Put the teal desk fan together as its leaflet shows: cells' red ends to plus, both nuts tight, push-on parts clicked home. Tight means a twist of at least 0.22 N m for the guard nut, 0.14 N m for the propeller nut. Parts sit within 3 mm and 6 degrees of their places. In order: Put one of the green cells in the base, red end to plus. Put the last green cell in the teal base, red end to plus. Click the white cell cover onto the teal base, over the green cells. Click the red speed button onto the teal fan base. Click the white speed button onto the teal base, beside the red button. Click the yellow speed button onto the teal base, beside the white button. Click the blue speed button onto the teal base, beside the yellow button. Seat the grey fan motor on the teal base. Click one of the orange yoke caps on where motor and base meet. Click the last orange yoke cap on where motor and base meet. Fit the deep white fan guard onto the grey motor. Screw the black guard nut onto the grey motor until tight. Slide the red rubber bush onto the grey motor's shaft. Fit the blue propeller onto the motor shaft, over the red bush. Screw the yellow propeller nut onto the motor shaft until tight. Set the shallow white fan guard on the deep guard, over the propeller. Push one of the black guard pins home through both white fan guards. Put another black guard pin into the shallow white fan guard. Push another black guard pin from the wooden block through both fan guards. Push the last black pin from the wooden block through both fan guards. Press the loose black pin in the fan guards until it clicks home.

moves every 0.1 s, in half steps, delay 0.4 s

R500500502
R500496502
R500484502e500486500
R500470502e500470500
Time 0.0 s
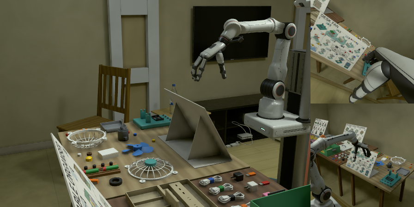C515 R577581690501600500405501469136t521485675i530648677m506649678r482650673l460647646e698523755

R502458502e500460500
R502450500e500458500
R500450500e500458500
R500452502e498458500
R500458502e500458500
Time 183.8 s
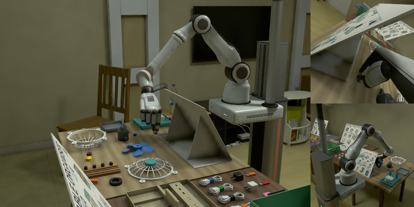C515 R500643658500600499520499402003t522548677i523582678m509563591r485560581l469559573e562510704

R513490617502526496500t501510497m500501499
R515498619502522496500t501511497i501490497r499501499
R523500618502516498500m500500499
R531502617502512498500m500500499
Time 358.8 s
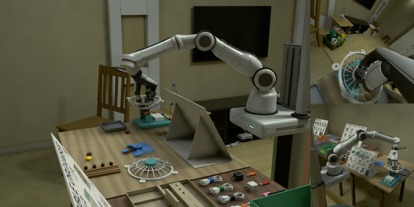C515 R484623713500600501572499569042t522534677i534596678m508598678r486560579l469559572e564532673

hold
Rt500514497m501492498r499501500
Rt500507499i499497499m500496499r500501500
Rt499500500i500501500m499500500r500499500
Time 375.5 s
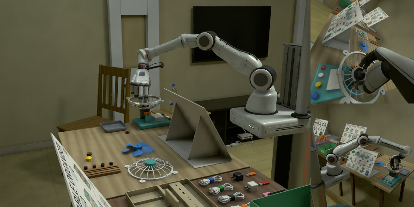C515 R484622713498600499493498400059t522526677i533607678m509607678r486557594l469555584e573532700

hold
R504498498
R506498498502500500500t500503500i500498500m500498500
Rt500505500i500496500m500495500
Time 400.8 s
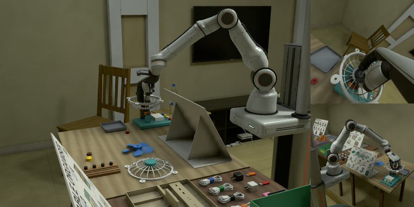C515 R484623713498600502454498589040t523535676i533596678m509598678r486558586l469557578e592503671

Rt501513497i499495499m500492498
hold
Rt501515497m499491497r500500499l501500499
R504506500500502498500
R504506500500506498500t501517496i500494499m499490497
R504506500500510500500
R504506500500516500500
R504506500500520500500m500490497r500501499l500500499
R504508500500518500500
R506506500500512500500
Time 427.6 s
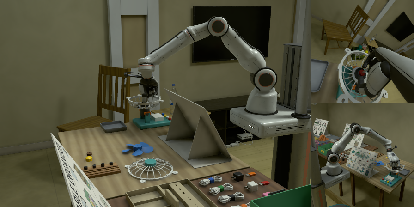C515 R485625714500600505503495600021t524537655i524596657m509562602r486559587l469557579e580512670

R502478500r500499502l501500502
R502462500l501499501
R502448498r500499502l501499501
R502436498r500499501l501499501
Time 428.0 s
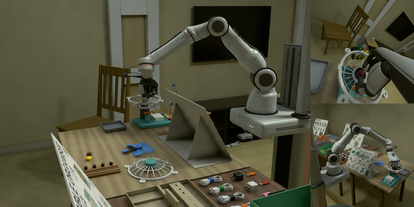C515 R485624714500600505503495600021t524537655i524596657m509562605r486559591l469558582e580512670

R504436500
R504450500l500499501
R502468500l500499501
R502486500
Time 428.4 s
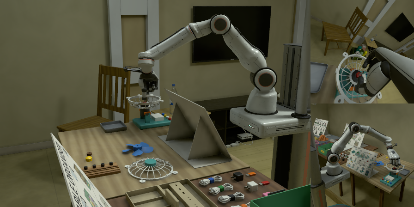C515 R485614714500600505503495600020t524537655i524596657m509562605r486558593l470556583e584509669

hold
R502498500
hold
hold
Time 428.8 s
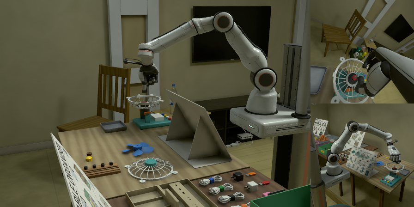C515 R485607714500600505503495600020t524537655i524596657m509562605r486557594l469555584e586507669

Rt500496505i499506507m499500506
Rt500483517i501522519m498502529
Rt501465522i504540521m498531559
Rt501458515i506541511m500576562
Rt498466503i507522502m502573539
Rt497482498i506511498m502553511
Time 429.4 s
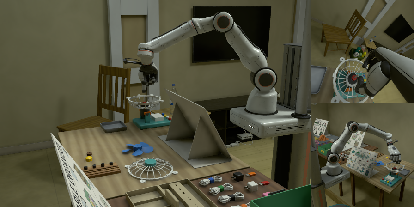C515 R485607714500600505503495600025t524535658i523600662m509561609r486557594l470555584e586507669

Rm501522500
Ri502504499
hold
hold
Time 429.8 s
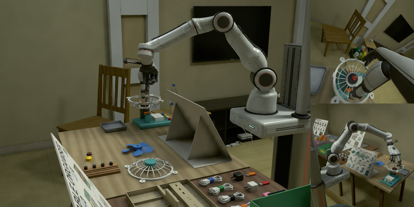C515 R485607714500600505503495600134t523487676i531645678m509639678r486557594l470555584e586507669

R502488494500498500500t500508501i500497501m500495500
R503480484500496500500t500514501i500492500m500490500
R503474460500488498500t500515501i500488500m500487500
R503476434500480498500t499512500i500490499m500487500
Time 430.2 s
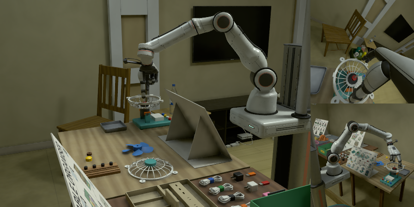C515 R485607714500600505503495600136t522485675i533648677m509649678r486557594l470555584e586507669

R503482410500474496500t499512500i501490500m500488500
R504488396502470496500t500513500i501487500m500488500
R502494388500466496500t500513500i500487500m500488500
R502496386500466496500t500511500i500488500m500488500
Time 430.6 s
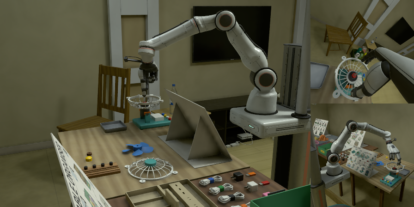C515 R485603708500600505497495600115t522500677i533636678m509637678r486557594l470555584e588505667

R502500388500466496500t500509500i500487500m500488500
R502504390500466496500t500509500i500488500m500488500
R504514392500468496500t500508500i500488500m500488500
R504524394498468498500t500508500i500495500m500495500
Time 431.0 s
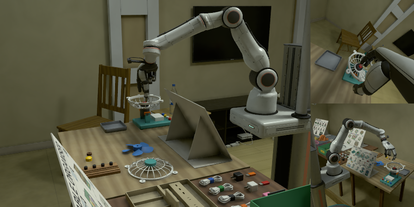C515 R485601682502600507470494595081t521517677i534620678m509619678r486557594l470555584e595501659

R501538398498468498500t500502500i500495500m500496500
R501552404500470498500t500502500i500498500
R502570414500474498500t501506499i499496500m500496500r500500499l501500499
R501580426498478498500t500501500i500499500m500499500r499500500l501500500
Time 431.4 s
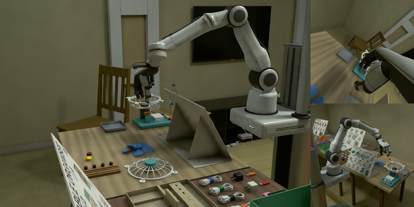C515 R485603661503600509450494587058t521526677i534606678m509606678r486557594l470555584e597500654

R501588434498480498500t500507499i500496499m500496499r500500499l500500499
R500588438500480500500t500498500i500501500m500501500r500500501l500500501
R502580446500484500500t500498500
R501568454498486500500
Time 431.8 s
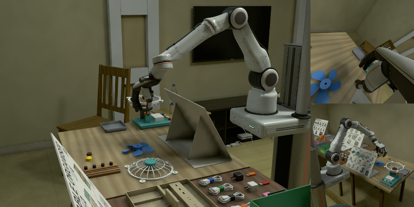C515 R486616641503599511433494574049t522531676i533602678m509602678r486557593l470555584e595503647

R500546470498490502500
R501526484498494502500
R502510494
hold
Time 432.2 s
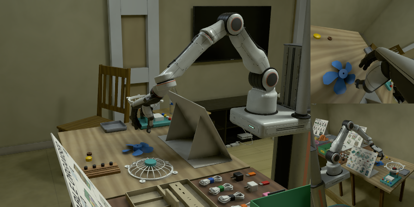C515 R486634628503599513424494564050t521531676i533602678m509603678r486557594l470555585e589509640

hold
hold
hold
hold
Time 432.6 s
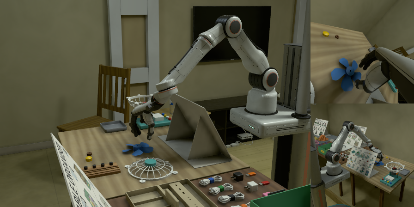C515 R486639624502599512421494561051t521530676i533603678m509603678r486557594l470555585e586512637

hold
R500500502
hold
R500498502
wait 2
R494506498
R487514489
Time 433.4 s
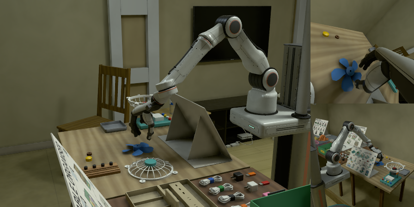C515 R485640624502599512421494561051t521530676i533603678m509603678r486557594l470555585e586512637

R475526480
R470532474
R477536480
R489534489
R498522498
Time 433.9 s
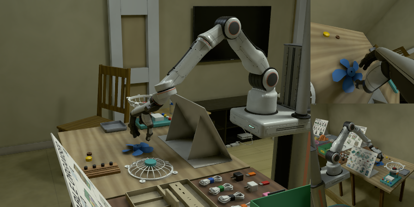C515 R484641623502599512421495562051t521530676i533603678m509603678r486557594l470555585e584514636

R500512500
R502504502
hold
hold
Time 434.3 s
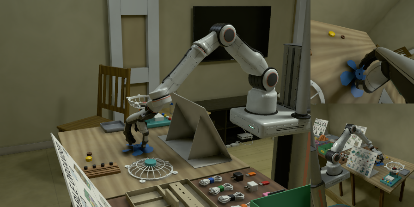C515 R479649619503599512421495562051t521530676i533603678m509603678r486557594l470555585e579521632

Rt500502500i500498500m500498500
Rt500505500i500496500m500496500
Ri500496500
Ri500496500m500496500
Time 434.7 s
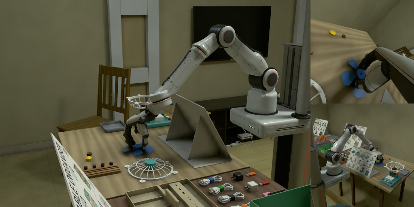C515 R479651619502599512421494561051t521530676i533603678m509603677r486557594l470555585e578522632

Rt500503500i500496500m500496500
Rt500503500i500496500
Rt500503500i500496500m500502500
Rt500504500i500496500
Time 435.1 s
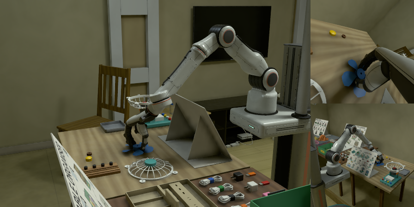C515 R479651619502599512421494561043t521534676i533598678m509599677r486557594l470555585e578522632

Rt499500500i501500500m500500501
Rt500504499i500498499m500496499r500500498l500500499
Rt501508498i499496499m500494499r500500496l501500496
Rt501507498i499497499m500497499r500500496l501501496
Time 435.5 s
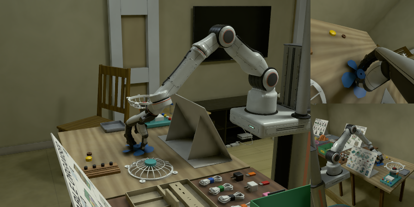C515 R479651619502599512421494561039t522536676i533595678m509598677r486557594l470555585e578522632

Rt501505499r500500496l501501496
Rt501505499m500497499r500500496l501501496
Rr500500496
Rt500506499i500496499r500501496l501501497
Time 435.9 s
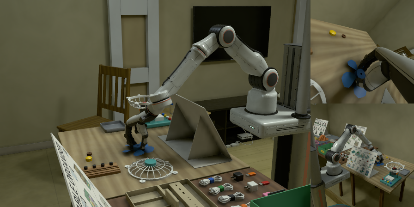C515 R479651619502599512421494561036t521538676i534594678m509596677r486557591l470555582e578522632

Rr500501496l500501497
R500496502
R500488502r499501496l500501497
R502478504
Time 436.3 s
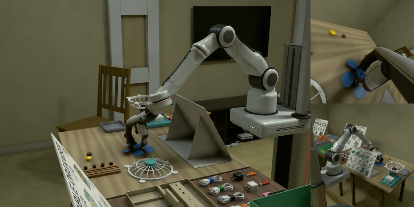C515 R479651619502599512421494561036t522538676i533594678m509596677r486557586l470557578e578522632

R503462514
R504444526r500502498l500501498
R505424540
R505410548500498500500
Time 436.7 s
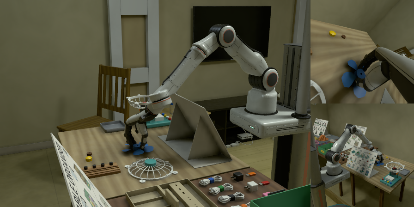C515 R479649619502599512421494561036t522538676i534594678m509596677r486558582l470558574e578522632

R504402554t501507499r499502499
R506402553500498498500t501508498i499496499m500496499
R506398555t501509498i499495499
R506400557t501510498
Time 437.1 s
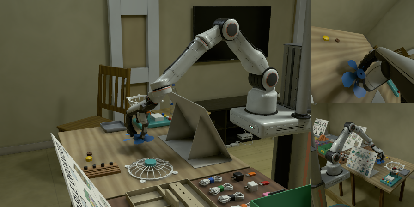C515 R479633627501599512421494561036t522538676i534594677m509596677r486560580l469559572e586512639

R507410567500498500500m500495499
R506420579
R507436591500498498500
R509450601502498498500
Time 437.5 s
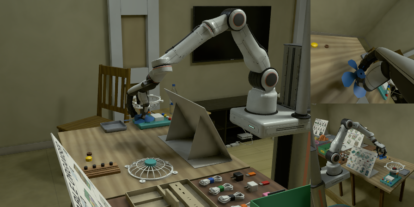C515 R480615636502599511420494560035t522538676i534594678m509596677r485561579l469559572e593504646

R508466609502496500500
R508476611
R510488613500498500500
R510492611500498500500
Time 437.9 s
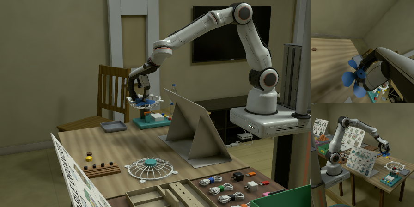C515 R481599654502599511419495558035t522538676i534594678m509596678r485561579l469559572e603498654

R510498611502496500500
R510500611
R510506609502498502500
R509512603500498502500
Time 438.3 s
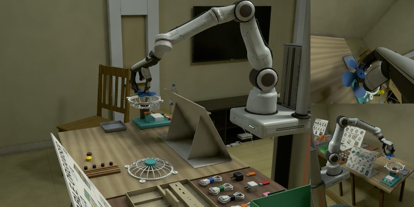C515 R482595681502599511417496556035t522538676i534594678m509596678r485561579l469559572e609494663

R508522585500498500500
R506530561502498500500
R504530530
R502524506
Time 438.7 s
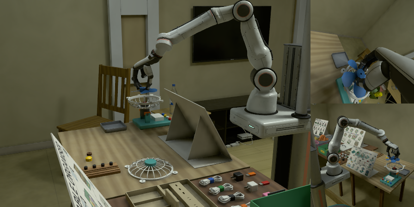C515 R484596702501599511416495554035t522538676i534594678m509596678r485561579l469559572e609494668

R502512496
Rt500506499i499496499m500497499
R502498498
hold
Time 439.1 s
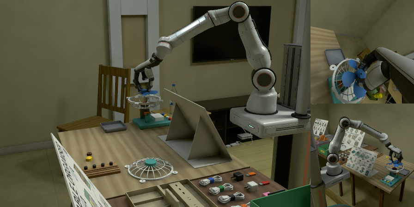C515 R484603713501599511415496553035t522538676i534594678m509596678r485561579l469559572e606496672

hold
hold
hold
R502498500
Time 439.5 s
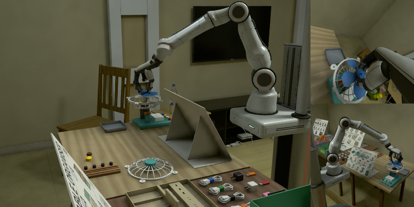C515 R484604713501599511415495553036t522537676i533594678m509596678r485561579l469559572e606496672

hold
hold
R502498498
hold
hold
hold
R500500498502500498500
R500502498
R500502498502500498500
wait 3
